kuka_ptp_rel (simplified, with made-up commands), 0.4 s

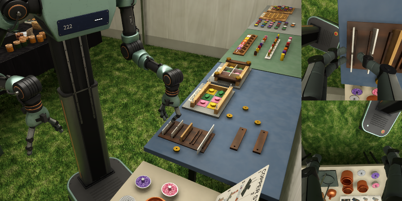R joints -28 33 132 29 -98 -91, 270 -310 192, 0 0 -100, -38 92 0, 126, tips 0 -75 146, 12 74 147, -12 74 147. L joints -7 4 95 6 -93 -159, 358 256 67, -8 -3 -100, 93 35 -8, 21, tips 0 20 145, 12 -19 146, -12 -18 146. Torso joints 931. Base. Camera 1168 -459 881, -67 50 -55, 62 79 -4

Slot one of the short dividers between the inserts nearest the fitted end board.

R: PTP_REL {A1 -0.02, A2 0.08, A3 -0.03, A4 0.07, A5 0.07, A6 0.04}
L: PTP_REL {A1 0.79, A2 -0.53, A3 -5.34, A4 -0.54, A5 4.52, A6 -0.53}
L: GRIP(8.9)
L: SET_thumb({thumb_x 0.0, thumb_y -6.9, thumb_z 0.0})
L: SET_index({index_x 0.0, index_y 5.6, index_z 0.0})
L: SET_middle({middle_x 0.0, middle_y 7.4, middle_z -0.3})
